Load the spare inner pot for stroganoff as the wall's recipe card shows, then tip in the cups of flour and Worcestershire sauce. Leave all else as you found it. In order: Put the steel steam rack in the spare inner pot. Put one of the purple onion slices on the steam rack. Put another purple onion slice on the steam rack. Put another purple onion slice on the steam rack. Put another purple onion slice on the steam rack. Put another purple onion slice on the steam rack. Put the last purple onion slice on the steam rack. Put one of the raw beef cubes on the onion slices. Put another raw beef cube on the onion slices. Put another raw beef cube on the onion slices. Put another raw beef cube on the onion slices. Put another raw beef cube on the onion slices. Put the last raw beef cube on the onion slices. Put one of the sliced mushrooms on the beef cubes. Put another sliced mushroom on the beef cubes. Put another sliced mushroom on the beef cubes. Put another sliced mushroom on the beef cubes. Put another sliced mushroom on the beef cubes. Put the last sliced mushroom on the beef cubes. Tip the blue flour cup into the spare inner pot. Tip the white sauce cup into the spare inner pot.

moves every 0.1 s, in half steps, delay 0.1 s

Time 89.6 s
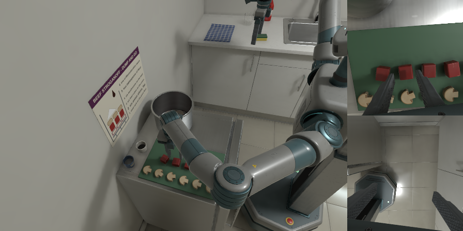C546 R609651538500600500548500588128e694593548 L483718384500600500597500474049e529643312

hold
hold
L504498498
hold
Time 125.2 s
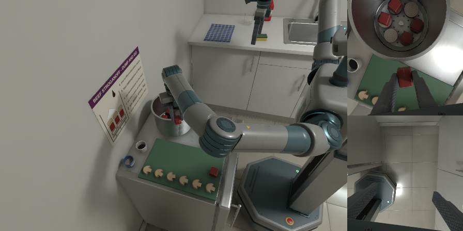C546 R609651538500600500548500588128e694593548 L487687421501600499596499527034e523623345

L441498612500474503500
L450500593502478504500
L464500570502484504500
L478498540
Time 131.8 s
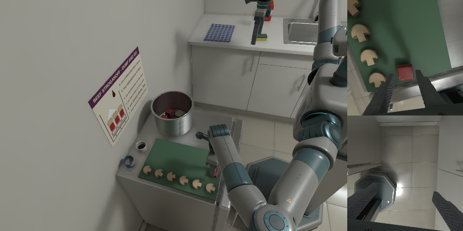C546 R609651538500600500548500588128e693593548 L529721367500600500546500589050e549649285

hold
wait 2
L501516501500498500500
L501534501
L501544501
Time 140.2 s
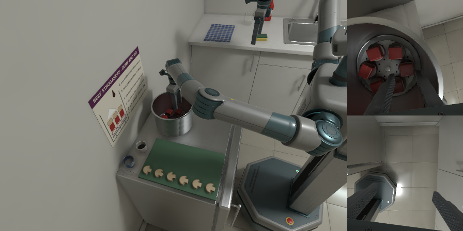C546 R609651539500600500548500588128e694593548 L488706467500600500545500589047e522632389

L480394428500504500509e507448452
L472434393500506500500
L467466372500506500500
L463492358500506500500
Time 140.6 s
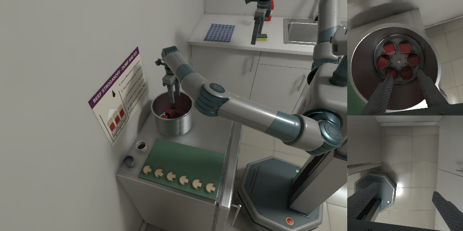C546 R609651539500600500548500588128e694593548 L485688458500600500547500588056e523623381

L462502357500506500500
L463508358499506499500
L463512358499506499500
L465520360499506499500e501520394
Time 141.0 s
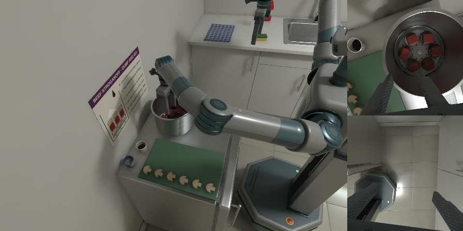C546 R609651538500600500548500588128e694593548 L479687435499600500550500587056e522623360

L465530360500506500500e504524397
L464540364500506500500e507528402
L467550367500506500500
L467560372500506500500
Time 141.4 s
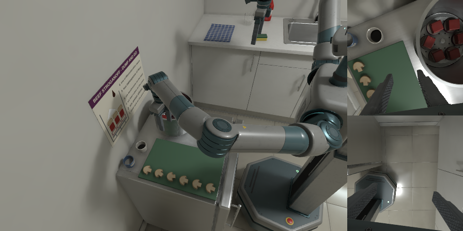C546 R609651538500600500548500588128e694593548 L473692411500600500553500585056e523627341

L470568375500506500500
L468572379500506500500
L468574379500506500500
L470576383499506499500
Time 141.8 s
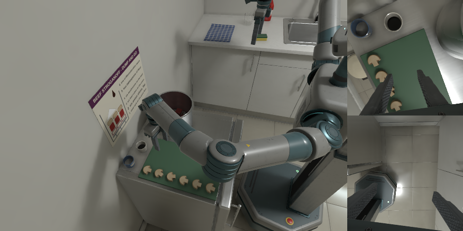C546 R609651538500600500548500588128e694593548 L467703390500600501556500583056e525635326

L473576392499506501500
L482572420e509532464
L489562448e504528479
L497540477500502500500e498516496
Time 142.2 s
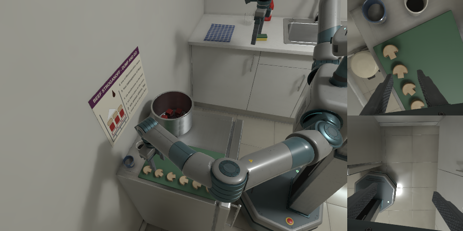C546 R609651538500600500548500588128e694593548 L463716372500600500559500581056e527642316

hold
L501504499
hold
hold
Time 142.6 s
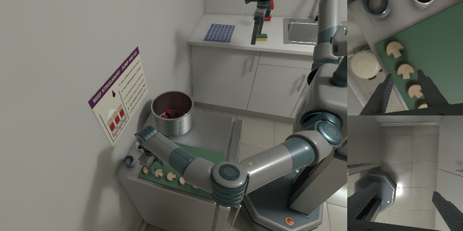C546 R609651538500600500548500588128e694593548 L462721369500600500559500580056e527644315

hold
hold
L503496503
hold
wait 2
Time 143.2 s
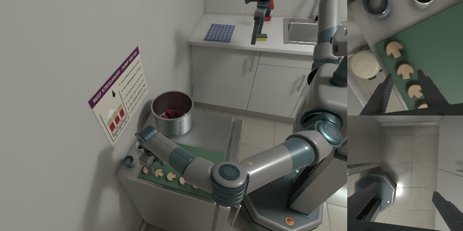C546 R609651538500600500548500588128e694593548 L462721370500600500559500580056e527644315

hold
L503520500
L503542500500502500500
L503554500
L500550500
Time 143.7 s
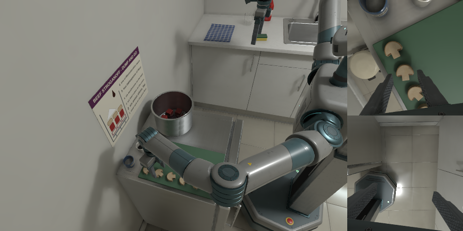C546 R609651538500600500548500588128e694593548 L462725370500600500560500580056e527645315

L501532499499502501500
hold
hold
hold
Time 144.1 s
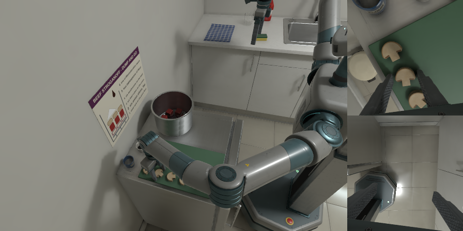C546 R609651538500600500548500588128e694593548 L462731370500600500561500580056e526648315

L503498500
L503498500500500500497
hold
L503498500500500500497
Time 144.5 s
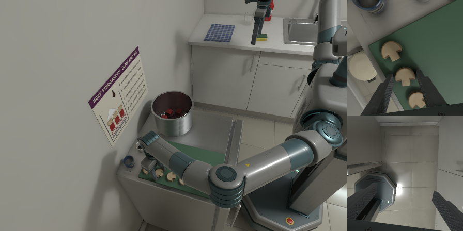C546 R609651538500600500548500588128e694593548 L462731370500600500561500579053e526648315

hold
L503498500500500500497
hold
L501498501500500500497
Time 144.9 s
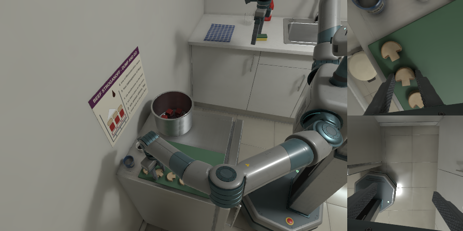C546 R609651538500600500548500588128e694593548 L462731370500600500561500579047e526648315

hold
L501496499500500500497
L501496499
hold
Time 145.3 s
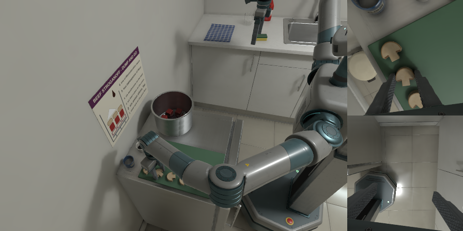C546 R609651538500600500548500588128e694593548 L462731370500600500561500579044e526648316

L503498500
L503498500501500501497
L503498500501500501508
hold
hold
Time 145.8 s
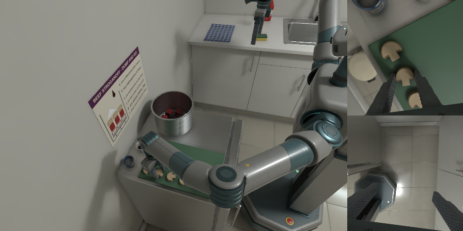C546 R609651538500600500548500588128e694593548 L462731370500600500561500579042e526648315

hold
hold
L503474500
L503446503
L505414521
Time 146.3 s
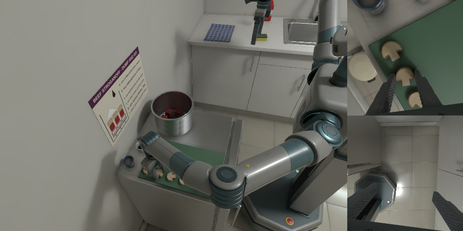C546 R609651538500600500548500588128e694593548 L462729370500600500561500579043e526648315

L505396544e492454534
L508394573499500499500e486446558
L510400595
L513408609
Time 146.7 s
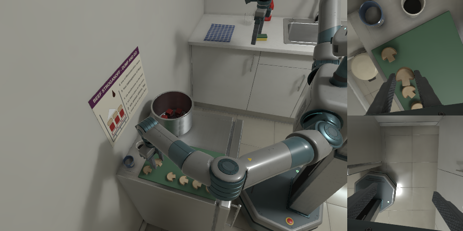C546 R609651538500600500548500588128e694593548 L463713377500600500561500580043e526642318

L513410614
L513412614
L513416617
L513426623
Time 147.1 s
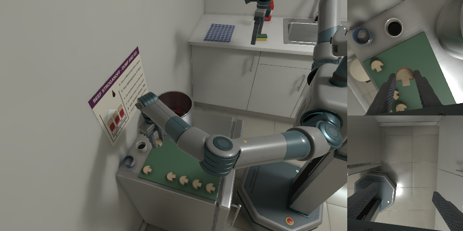C546 R609651538500600500548500588128e694593548 L464699396500600500560500580043e523634332

L513442628
L515462635e492476625
L515480638e495484630
L515492641
